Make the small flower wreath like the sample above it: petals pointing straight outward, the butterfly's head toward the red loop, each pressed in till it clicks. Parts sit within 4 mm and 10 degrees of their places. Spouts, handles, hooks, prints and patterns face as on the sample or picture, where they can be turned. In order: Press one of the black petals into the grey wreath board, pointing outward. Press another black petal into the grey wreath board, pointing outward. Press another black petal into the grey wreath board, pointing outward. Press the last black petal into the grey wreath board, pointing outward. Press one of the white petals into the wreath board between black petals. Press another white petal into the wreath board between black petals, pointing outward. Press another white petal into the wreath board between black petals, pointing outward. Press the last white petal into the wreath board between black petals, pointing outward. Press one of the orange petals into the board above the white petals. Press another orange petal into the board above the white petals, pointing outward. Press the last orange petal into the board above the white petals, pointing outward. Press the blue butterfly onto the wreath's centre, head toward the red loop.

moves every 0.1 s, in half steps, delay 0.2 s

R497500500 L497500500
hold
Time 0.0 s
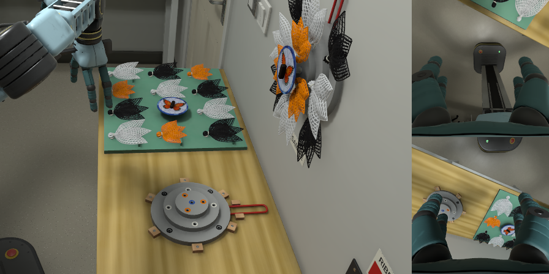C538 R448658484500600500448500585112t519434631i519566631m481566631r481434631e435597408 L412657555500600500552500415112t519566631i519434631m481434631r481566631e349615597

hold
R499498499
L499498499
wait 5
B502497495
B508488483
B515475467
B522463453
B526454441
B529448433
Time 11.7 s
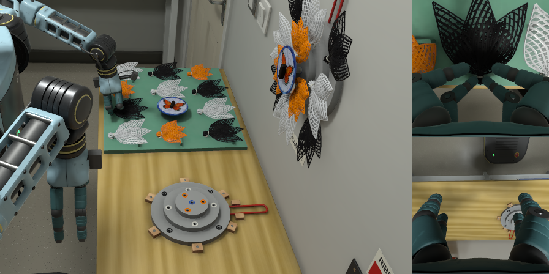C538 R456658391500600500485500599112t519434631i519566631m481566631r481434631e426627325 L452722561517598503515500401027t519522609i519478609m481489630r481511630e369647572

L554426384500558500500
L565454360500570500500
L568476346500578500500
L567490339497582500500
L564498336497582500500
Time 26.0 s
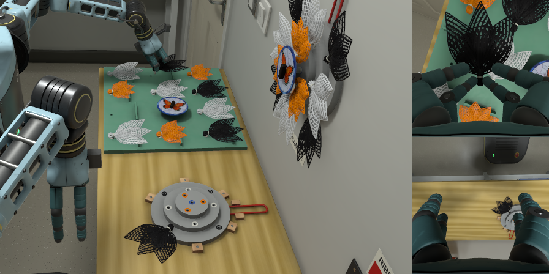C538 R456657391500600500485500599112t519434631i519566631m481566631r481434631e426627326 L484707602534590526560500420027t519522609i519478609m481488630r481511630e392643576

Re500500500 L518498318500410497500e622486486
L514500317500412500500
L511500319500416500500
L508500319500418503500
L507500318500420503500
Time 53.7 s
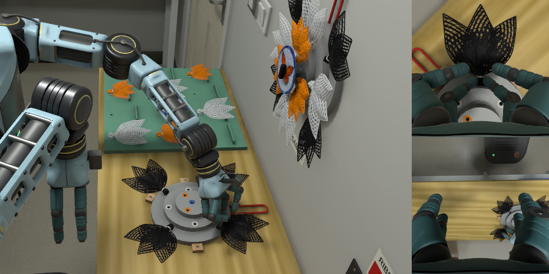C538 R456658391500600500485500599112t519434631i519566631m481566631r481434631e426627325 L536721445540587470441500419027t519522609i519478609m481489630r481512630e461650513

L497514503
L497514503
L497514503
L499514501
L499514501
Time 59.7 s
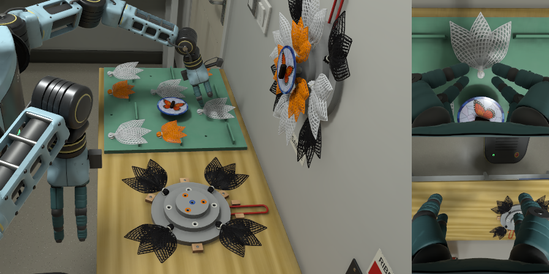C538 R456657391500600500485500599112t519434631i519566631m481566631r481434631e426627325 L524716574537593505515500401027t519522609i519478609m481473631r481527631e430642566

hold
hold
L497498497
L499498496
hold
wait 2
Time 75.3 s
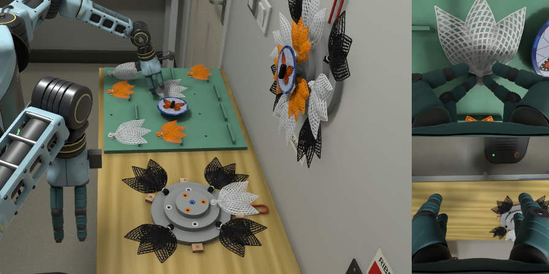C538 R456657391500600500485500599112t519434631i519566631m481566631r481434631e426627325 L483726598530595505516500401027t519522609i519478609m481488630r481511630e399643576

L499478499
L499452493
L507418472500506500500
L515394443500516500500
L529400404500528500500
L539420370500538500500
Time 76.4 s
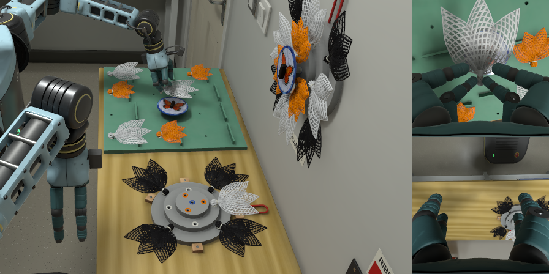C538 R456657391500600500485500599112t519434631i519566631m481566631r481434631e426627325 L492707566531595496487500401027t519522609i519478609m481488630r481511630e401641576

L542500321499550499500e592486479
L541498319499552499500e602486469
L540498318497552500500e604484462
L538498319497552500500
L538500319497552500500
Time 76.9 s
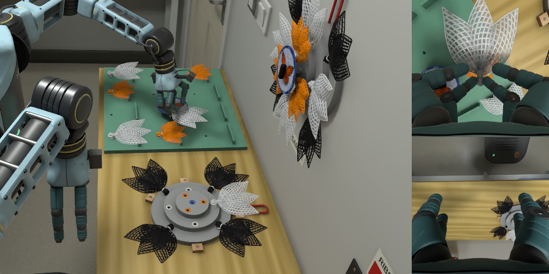C538 R456657391500600500485500599112t519434631i519566631m481566631r481434631e426627325 L501706532527595486455500411027t519522609i519478609m481489630r481511630e418637572

L537500320499552499500
L535500319499554499500
L534500318499554499500e612500403
L534498318497554500500
L534498318499554499500
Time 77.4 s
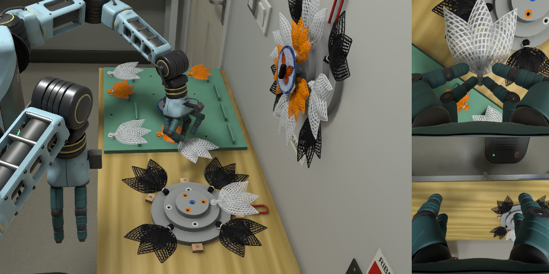C538 R456657391500600500485500599112t519434631i519566631m481566631r481434631e426627325 L508706498521595478427500432027t519522609i519478609m481489630r481511630e440637558

L534498318499554499500
L533498316499554499500
L531502317497556500500
L528520326497554500500
L524540343497548497500
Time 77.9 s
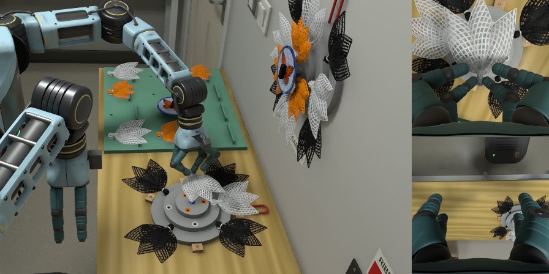C538 R456657391500600500485500599112t519434631i519566631m481566631r481434631e426627326 L515707463511596472408499462027t519522609i519478609m481489630r481510630e457639533

L515556386497534497500
L507560434497520497500
L501546472
L500526492499504499500
hold
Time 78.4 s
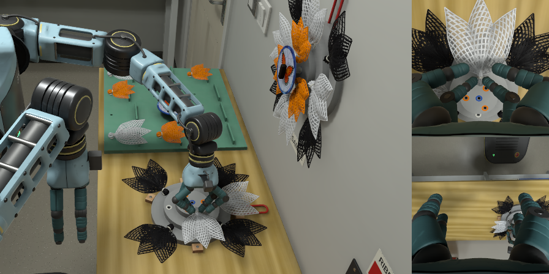C538 R456658391500600500485500599112t519434631i519566631m481566631r481434631e426627326 L518716441504595470401499484027t519522609i519478609m481489630r481510630e462648512

hold
hold
hold
hold
hold
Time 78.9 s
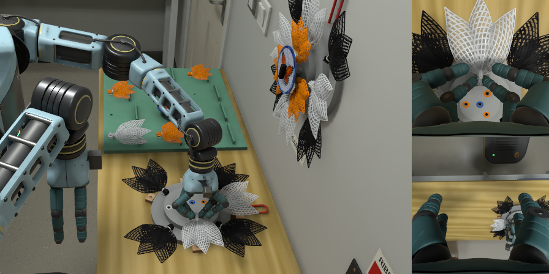C538 R456658391500600500485500599112t519434631i519566631m481566631r481434631e426627325 L518717441504595470401499484027t519522609i519478609m481489630r481510630e462649511

L496500504
L497500506
hold
L497498506
hold
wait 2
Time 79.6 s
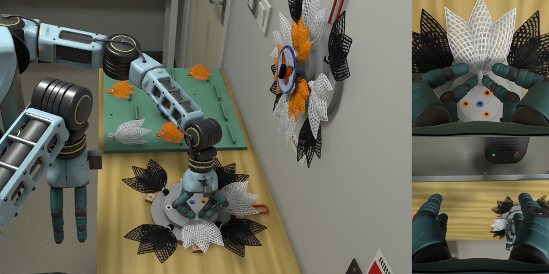C538 R456658391500600500485500599112t519434631i519566631m481566631r481434631e426627325 L518717442504595470401499484027t519522609i519478609m481489630r481510630e462649511

hold
L497502500
L497508503
L496512501
L497514503
L499514501
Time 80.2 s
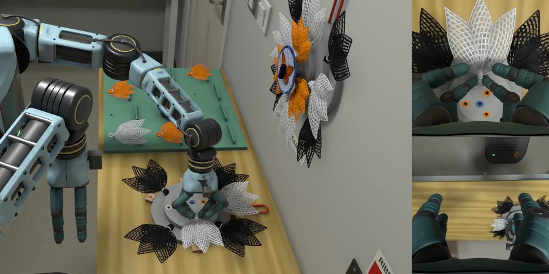C538 R456658391500600500485500599112t519434631i519566631m481566631r481434631e426627325 L518718442504595470401499484027t519522609i519478609m481489630r481510630e462649511

L499514501
L497514500
L497514500
L497514503
L497514503
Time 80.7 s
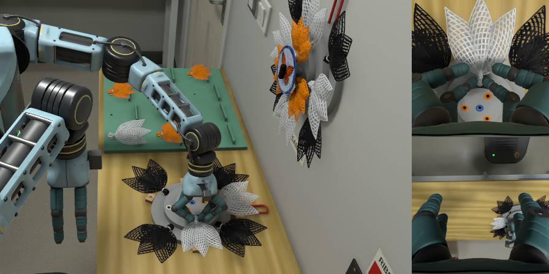C538 R456658391500600500485500599112t519434631i519566631m481566631r481434631e426627325 L518721442504595470401499484027t519522609i519478609m481489630r481510630e461651510

L497514503
L499516501
L499520501
L499524501
L499500501
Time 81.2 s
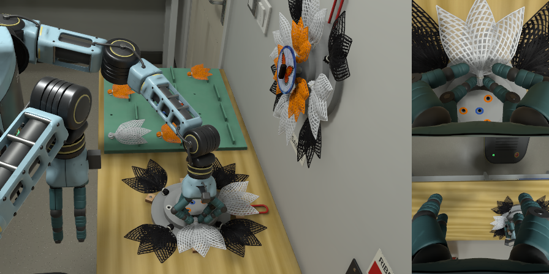C538 R456657391500600500485500599112t519434631i519566631m481566631r481434631e426627325 L518722442505595470401500484027t519522609i519478609m481488630r481511630e461652510

hold
hold
L499500501
hold
hold
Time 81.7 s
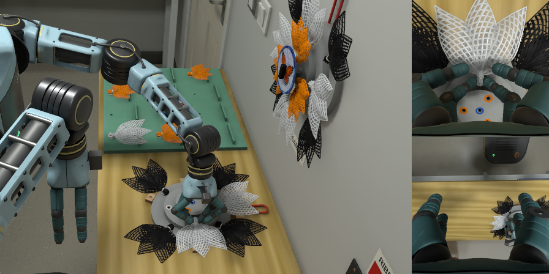C538 R456658391500600500485500599112t519434631i519566631m481566631r481434631e426627326 L518722442504595470401499484027t519522609i519478609m481488630r481512630e461652510

Lm500492500r500508500
Lm500492499r500508499
Lm500493498r500507498
Lm500491499r500509499
Lm500490501r500510501
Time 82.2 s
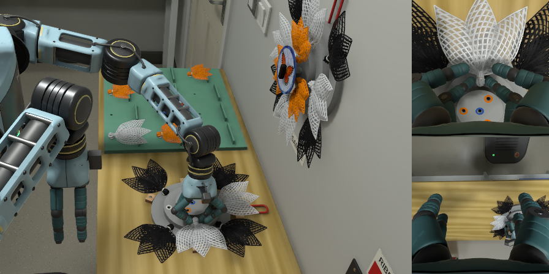C538 R456658391500600500485500599112t519434631i519566631m481566631r481434631e426627326 L518723442504595470401499484027t519522609i519478609m481481628r481518629e461652510

Lm500492502r500508502
Lm500496502
Lr500502502
Lm500500501
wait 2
L496476501
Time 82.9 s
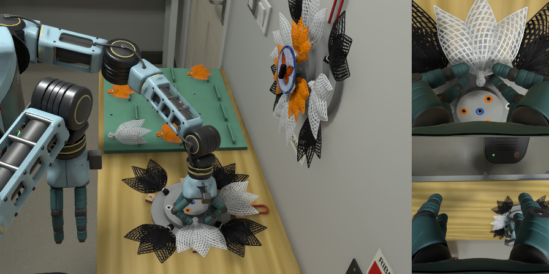C538 R456658391500600500485500599112t519434631i519566631m481566631r481434631e426627325 L518723442504595470401499484027t519522609i519478609m481473631r481527631e461652510

L494452508500498500500
L481426536501482499500
L463416569506464500500
L444432611507442502500
L427458640508428503500
L415482656508420506500
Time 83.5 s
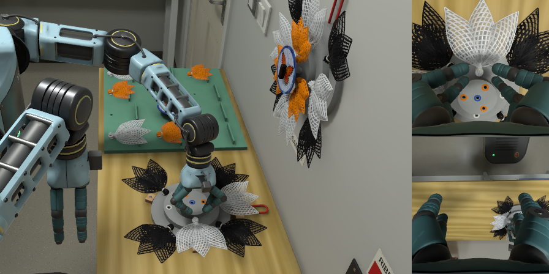C538 R456658391500600500485500599112t519434631i519566631m481566631r481434631e426627325 L514711450509596473405501470027t519522609i519478609m481473631r481527631e460643523

L408494663508416509500
L403500664508416509500e418462629
L402502663507418510500e408468619
L399502662507420510500
L396502659505422512500
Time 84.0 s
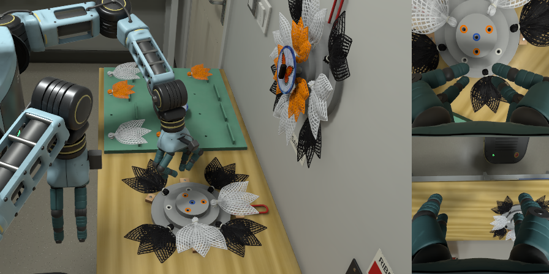C538 R456657391500600500485500599112t519434631i519566631m481566631r481434631e426627325 L499709480518597485433500425027t519522609i519478609m481473631r481527631e447634550

L392502658505424512500
L389502655505426512500
L385502650505428512500
L382504643504430513500
L372514627502434511500
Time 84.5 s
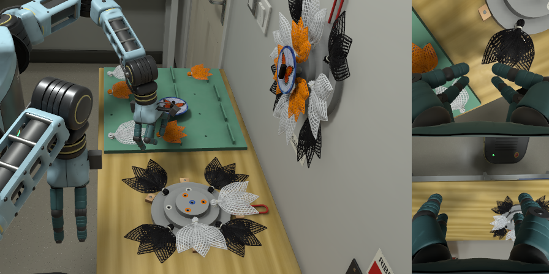C538 R456657391500600500485500599112t519434631i519566631m481566631r481434631e426627325 L481709508517598495473500404027t519522609i519478609m481473631r481527631e422635570

L370526607501442510500
L393542576502456509500
L427550545503472506500
L461540522
hold
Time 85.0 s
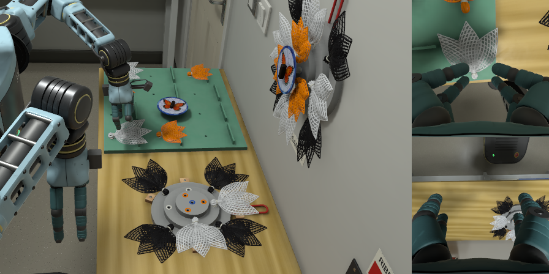C538 R456657391500600500485500599112t519434631i519566631m481566631r481434631e426627325 L459713530512599501511499401027t519522609i519478609m481473631r481527631e393643576

L491510502
hold
hold
hold
hold
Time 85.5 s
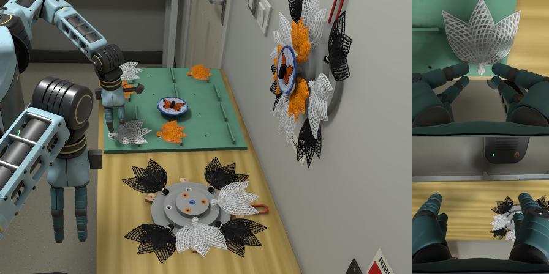C538 R456657391500600500485500599112t519434631i519566631m481566631r481434631e426627326 L456717532511599502515500401027t519522609i519478609m481473631r481527631e391644576

hold
hold
L500500497
hold
hold
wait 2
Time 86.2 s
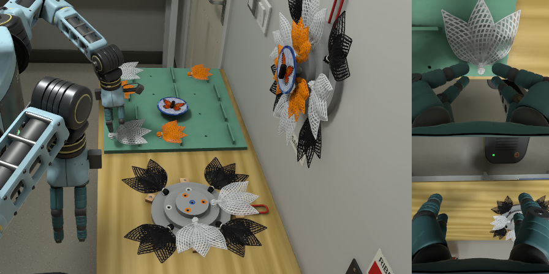C538 R456657391500600500485500599112t519434631i519566631m481566631r481434631e426627326 L456718532511599502515501401027t519522609i519478609m481473631r481527631e392644576

L499514499
L499530499500498500500
L499544499
L499548499
L499542499
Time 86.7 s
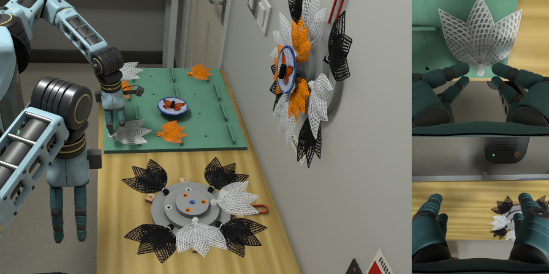C538 R456657391500600500485500599112t519434631i519566631m481566631r481434631e426627326 L456722532510599502516501401027t519522609i519478609m481473631r481527631e394644576

L497532500
hold
hold
hold
L499500499
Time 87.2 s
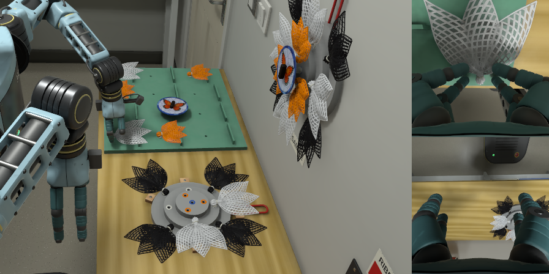C538 R456657391500600500485500599112t519434631i519566631m481566631r481434631e426627326 L456727532511599502516501401027t519522609i519478609m481473631r481527631e396644576

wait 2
Lm500509500r500492500
Lm500514498r500486498
Lm500514498r500485497
Lm500514497r500485496
Lm500513496r500486496
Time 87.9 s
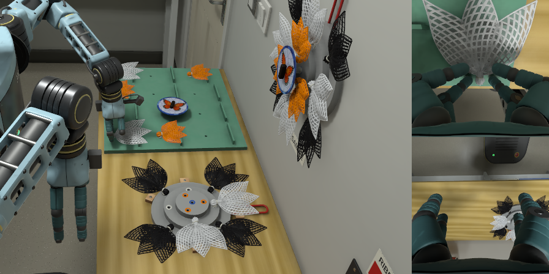C538 R456657391500600500485500599112t519434631i519566631m481566631r481434631e426627326 L456727531511599502516501401027t519522609i519478609m481485630r481515630e396644576

Lm500513496r500487496
Lm500514495r500487496
Lr500487495
Lr500487495
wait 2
L497478500
L501454499500498500500
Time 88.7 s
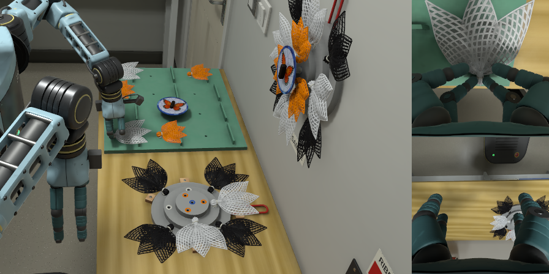C538 R456657391500600500485500599112t519434631i519566631m481566631r481434631e426627326 L456727531511599502516501401027t519522609i519478609m481489630r481511630e396644576

L527418494500490500500
L557398486500478500500
L595402465500458500500
L620422442500440500500
L630450417500424500500
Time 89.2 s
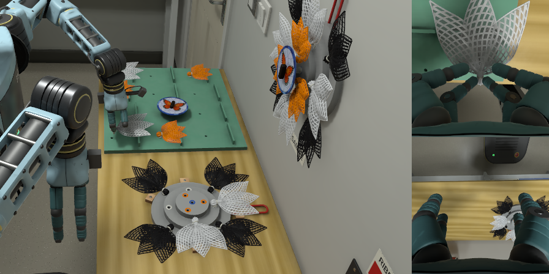C538 R456657391500600500485500599112t519434631i519566631m481566631r481434631e426627326 L461715530511599503522500402027t519522609i519478609m481489630r481511630e401641576

L626472398499414499500
L617488388499408499500e668474412
L607494383499406499500
L602498383500404497500
L596500383500404497500
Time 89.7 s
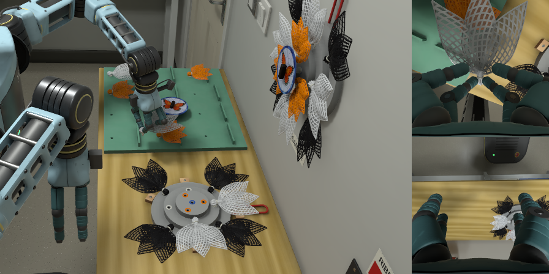C538 R456658391500600500485500599112t519434631i519566631m481566631r481434631e426627326 L485707514507599508568501426027t519522609i519478609m481489630r481511630e434635563

L592500384499404496500
L587504385499406496500
L583520389499408496500
L574540397500416497500
L553556425500438497500
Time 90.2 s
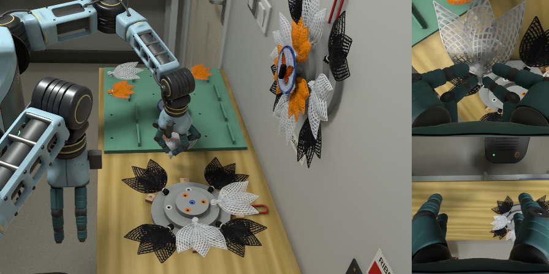C538 R456658391500600500485500599112t519434631i519566631m481566631r481434631e426627326 L503707492501599511598501481027t519522609i519478609m481489630r481511630e454637539

L530560456
L512548484
hold
L500512503500498497500
hold
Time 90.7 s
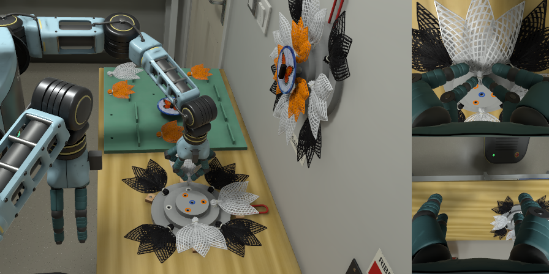C538 R456658391500600500485500599112t519434631i519566631m481566631r481434631e426627326 L512717480498599511599501514027t519522609i519478609m481489630r481511630e460643526

hold
hold
hold
hold
L497498503
